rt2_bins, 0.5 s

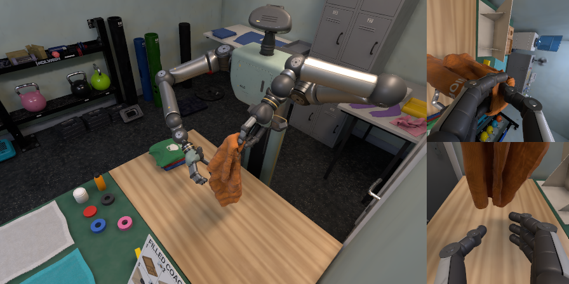R 523 91 966, 6 86 -50, 99 -1 11, 40, tips 0 -30 145, 23 28 146, 0 28 146, -23 28 146. L 524 254 1290, 79 -2 -62, 62 0 79, 0, tips 0 10 145, 23 7 143, 0 -7 149, -23 1 144. Base. Camera 1040 601 1824, -55 -51 -66, -70 71 3

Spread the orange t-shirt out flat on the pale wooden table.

0 129 131 127 130 138 122 173 128 128 128 128 128 128 128 128 128 128 128 128 128 128 128 128 128 128 255 128 128 128 128 128 128 128 128 128 128 128 128 128 128 128
